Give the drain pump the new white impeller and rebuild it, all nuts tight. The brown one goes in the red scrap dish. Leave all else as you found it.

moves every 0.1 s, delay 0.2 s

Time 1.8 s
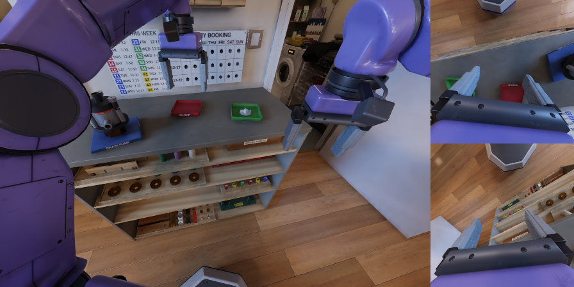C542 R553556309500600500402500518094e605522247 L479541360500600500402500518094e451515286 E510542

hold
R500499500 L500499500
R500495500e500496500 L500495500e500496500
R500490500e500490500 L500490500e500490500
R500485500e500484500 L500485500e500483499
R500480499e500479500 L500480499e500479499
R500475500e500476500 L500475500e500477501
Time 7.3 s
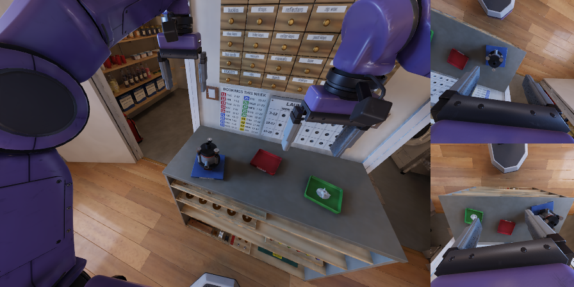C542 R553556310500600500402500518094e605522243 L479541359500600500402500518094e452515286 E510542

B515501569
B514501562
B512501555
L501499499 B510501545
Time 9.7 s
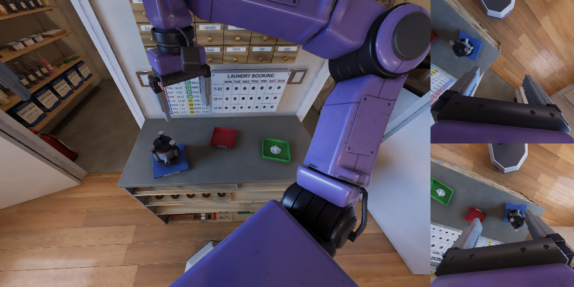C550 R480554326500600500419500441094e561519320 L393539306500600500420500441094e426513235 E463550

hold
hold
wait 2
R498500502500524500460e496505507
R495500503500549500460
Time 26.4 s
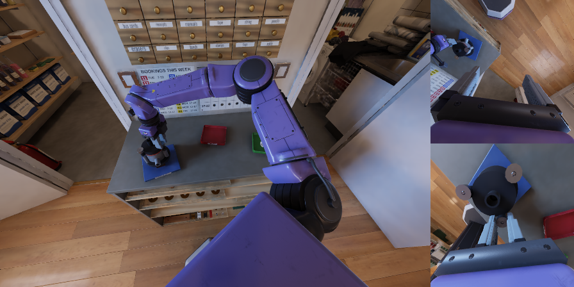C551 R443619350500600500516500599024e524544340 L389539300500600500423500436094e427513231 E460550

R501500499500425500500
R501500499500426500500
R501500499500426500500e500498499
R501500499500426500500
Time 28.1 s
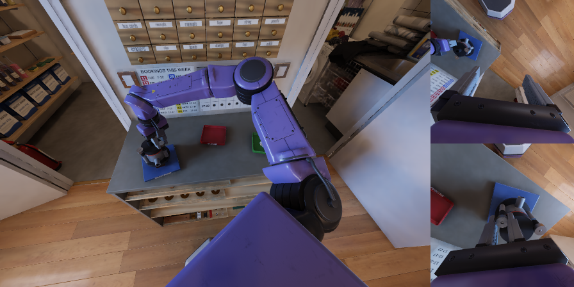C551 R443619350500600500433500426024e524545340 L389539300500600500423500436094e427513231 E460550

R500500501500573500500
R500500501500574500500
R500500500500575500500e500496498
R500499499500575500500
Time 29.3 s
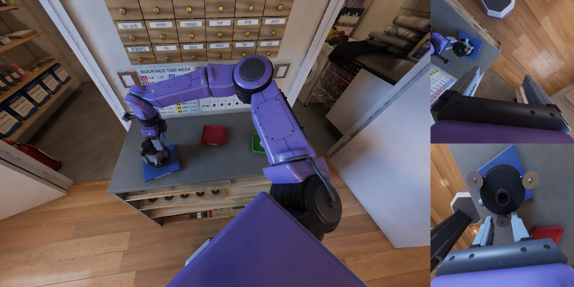C551 R443619350500600500506500600038e524544340 L389539300500600500423500436094e427513231 E460550

R501500500500574500500
R501500500500574500500e499495497
R500500500500574500500
R499500500500574500500
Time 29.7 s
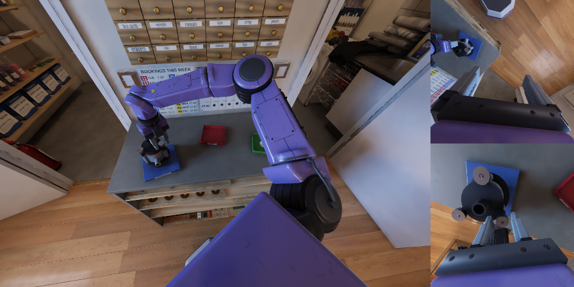C551 R443619350500600500582500558038e524543340 L389539300500600500423500436094e427513231 E460550

R500499500500575500500
R500500500500575500500
R500500500500571500500
R500500499500549500500
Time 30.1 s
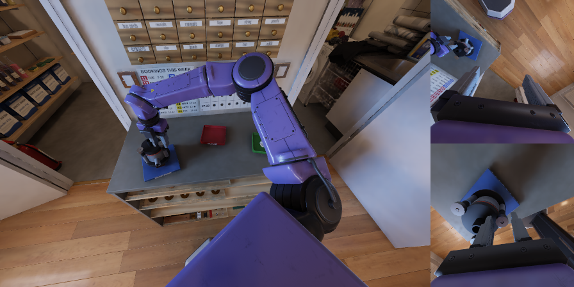C551 R443619350500600500596500472038e523542339 L389539300500600500423500436094e427513231 E460550

R500500499500521500462
R500500499500482500500
R500500500500452500500
R501500499500432500500
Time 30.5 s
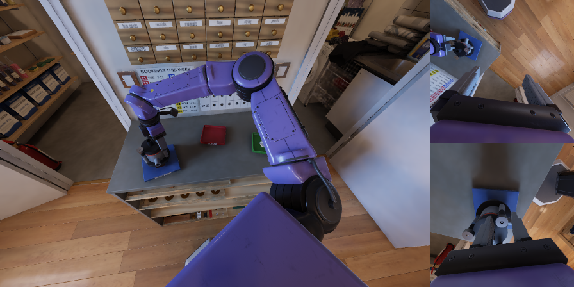C551 R443619350500600500560500420036e523541338 L389539300500600500423500436094e426513231 E460550

R501500499500426500500
R501500499500426500500
R500500499500426500500
R500499499500426500500
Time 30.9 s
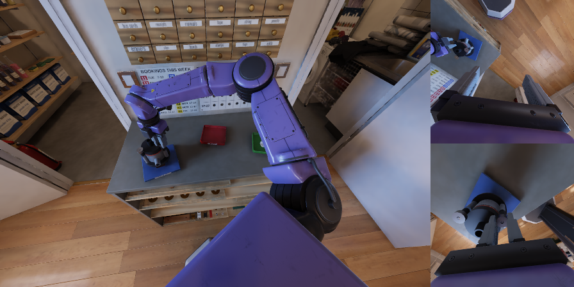C551 R443619350500600500597500474023e524542339 L389539300500600500423500436094e427513231 E460550

R500499499500425500500
R500499499500425500500
R500499499500425500500
R500499499500426500500
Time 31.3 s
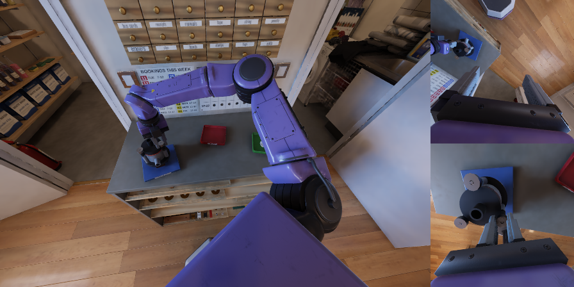C551 R443619350500600500581500559023e524543339 L389539300500600500423500436094e426513231 E460550

R500499499500426500500
R500499499500425500500
R500499499500425500500
R500499499500425500500
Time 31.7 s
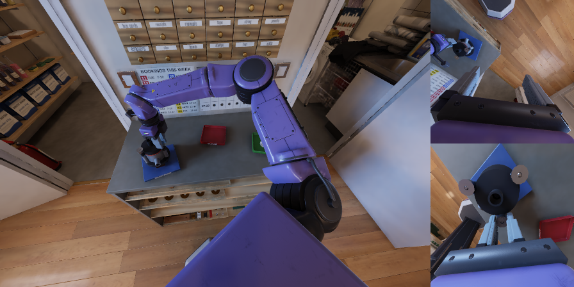C551 R443619350500600500505500600023e524544340 L389539300500600500423500436094e427513231 E460550

R500499499500426500500
R500499499500426500500
R500498499500426500500
R500497499500425500500
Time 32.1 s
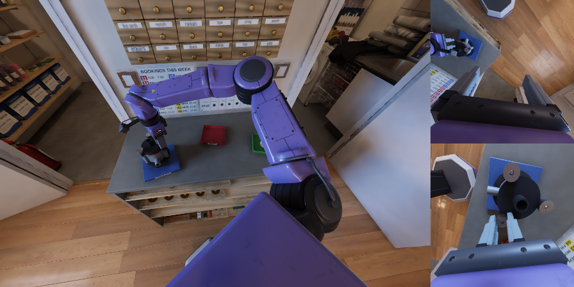C551 R443619350500600500425500566023e524545340 L389539300500600500423500436094e427513231 E460550

R500497499499425500500
R500497499499425500500e500498499
R500497499500430500500
R500498499500451500500
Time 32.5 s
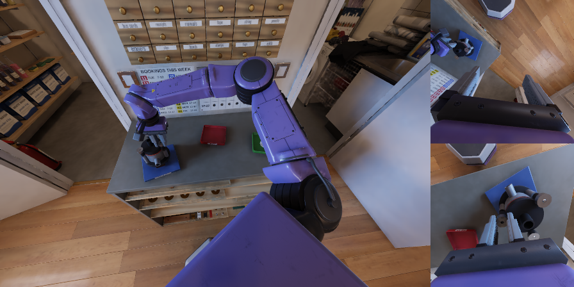C551 R443618350500600500402500482023e524545340 L389539300500600500423500436094e427513231 E460550

R500499499500475500500
hold
R500500499500499500500
hold
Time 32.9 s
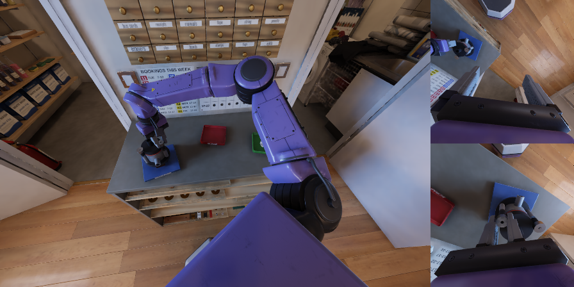C551 R443618350500600500433500426023e524544340 L389539300500600500423500436094e426513231 E460550

R500499499500501500500
R500495499500507500500
R500489499500513500500
R500481499500518500500
R503477501500523500500
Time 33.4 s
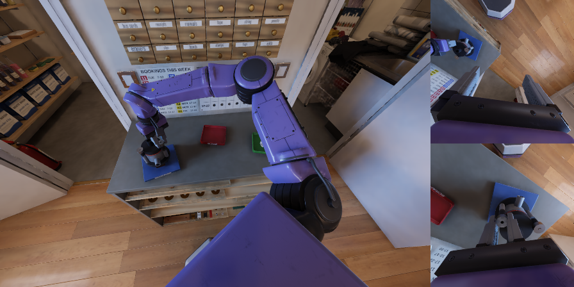C551 R443617350500600500432500427023e524544340 L389539300500600500423500436094e427513231 E460550

R515480509500538500500
R529490519500555500500
R542507528500567500500
R548521531500572500500
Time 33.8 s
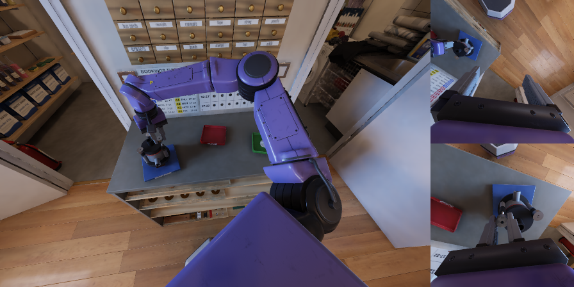C550 R444611351500600500414500448023e526541339 L389539300500600500423500436094e427513231 E460550

R548535530500573500500
R543543527500573500500
R536551523500573500500
R530556519500573500500
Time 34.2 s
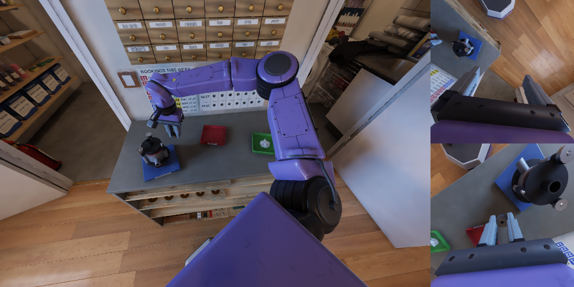C551 R459616360500600500404500529023e539543342 L389539300500600500423500436094e426513231 E460550

R523560514500573500500
R517560510500573500500
R510554506500573500500
R505546503500568500500e493520505
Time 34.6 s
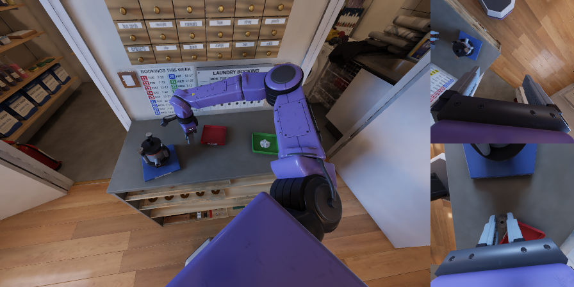C551 R471635367500600500461500592023e547552346 L389539300500600500423500436094e427513231 E460550

R502535501500548500500
R500525500501525500500
R500514499
hold
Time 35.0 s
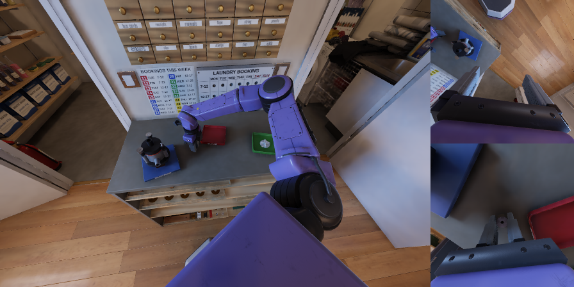C551 R473652369500600500539500592023e545560348 L389539300500600500423500436094e427513231 E460550

R500501500
hold
hold
R500499500500500500515
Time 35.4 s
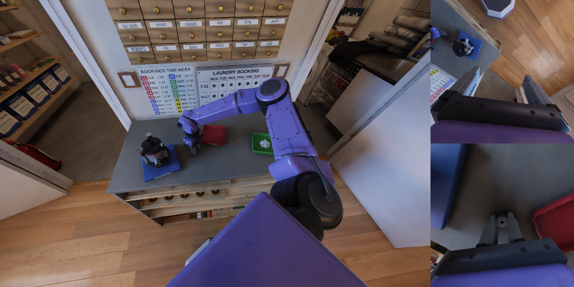C551 R473656369500600500545500589023e544561348 L389539300500600500423500436094e426513231 E460550

hold
hold
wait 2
R500495500
R500488500
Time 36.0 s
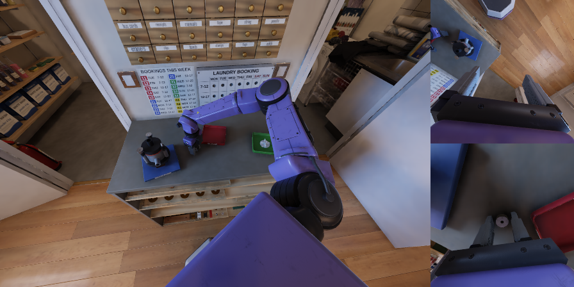C551 R474656369500600500545500589038e545561348 L389539300500600500423500436094e426513231 E460550

R500479500
R500472499500503500500
R498461499500520500500
R496453497500540500500
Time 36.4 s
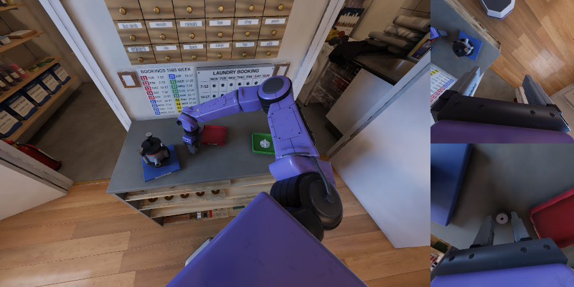C551 R474651369500600500545500589038e546559348 L389539300500600500423500436094e427513231 E460550

R491445494499555500500
R485441491499560500500
R476441487499560500500
R468445483500561499500
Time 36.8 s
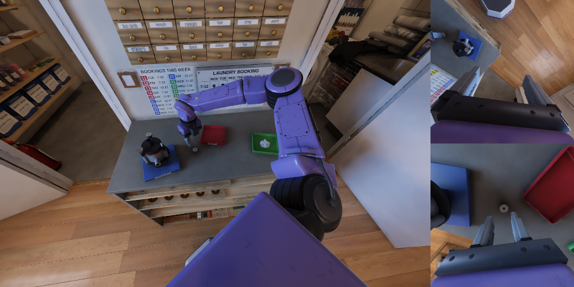C551 R472635368500600500580500560038e548553346 L389539300500600500423500436094e426513231 E460550

R461453478500561499500
R455460475500561499500
R450467472500560500500
R447474470500560500500
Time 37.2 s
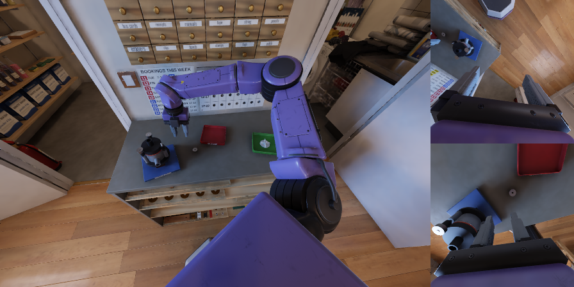C551 R460616362500600500600500490038e542545344 L389539300500600500423500436094e426513231 E460550

R445482469500561500500
R444488469500561500500
R445496470500561501500
R450503472500561501500
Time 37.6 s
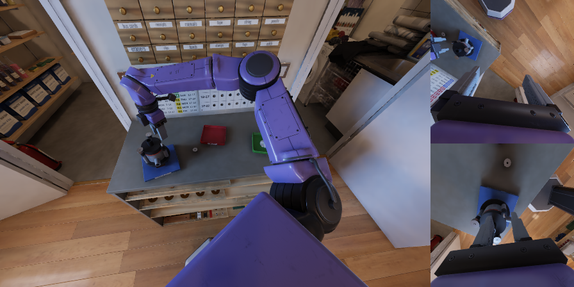C551 R442607352501600500568500426038e526541339 L389539300500600500423500436094e426513231 E460550

R461511478500561501500
R473515485500557501500
R486512493500540501500
R494506498
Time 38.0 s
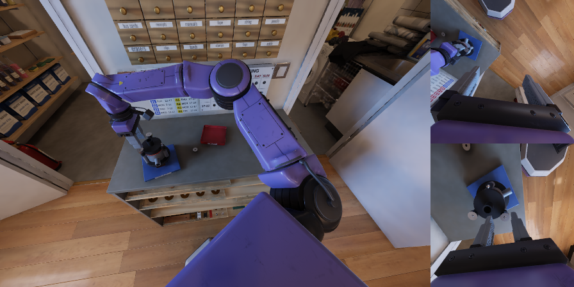C550 R426608343501600500501500400038e510543333 L389539300500600500423500436094e427513231 E460550

R499502500500506500500
hold
hold
R500508500
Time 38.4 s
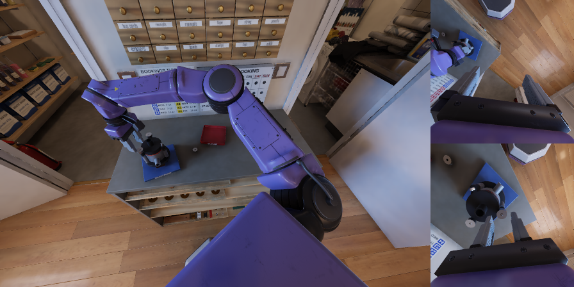C551 R423611341500600500474500403038e506546332 L389539300500600500423500436094e426513231 E460550

R501516501
R501522501
R501520501
R500516500
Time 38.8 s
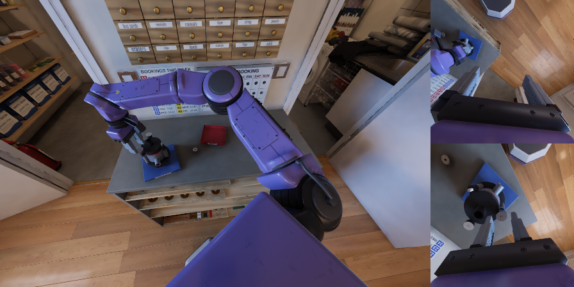C551 R423614342500600500474500403038e505547332 L389539300500600500423500436094e427513231 E460550

R500511500
hold
R500503500500500500462
R500500500
